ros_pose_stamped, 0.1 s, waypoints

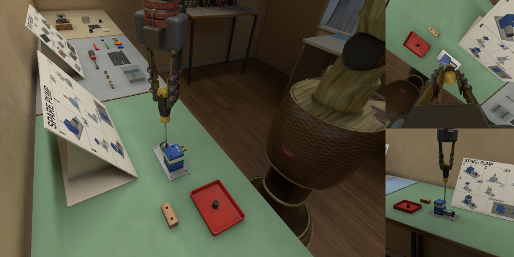R 651 -151 264, -1 -2 -100, 62 -78 1, 31. Camera 835 240 533, -44 -62 -66, -85 53 6
pose: {position: {x: 0.6513, y: -0.1512, z: 0.2643}, orientation: {x: 0.944, y: 0.329, z: -0.007, w: 0.006}}
gripper: {position: 0.0308}

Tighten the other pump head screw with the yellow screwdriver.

pose: {position: {x: 0.6511, y: -0.1512, z: 0.2621}, orientation: {x: 0.998, y: 0.061, z: -0.011, w: 0.008}}
gripper: {position: 0.0013}
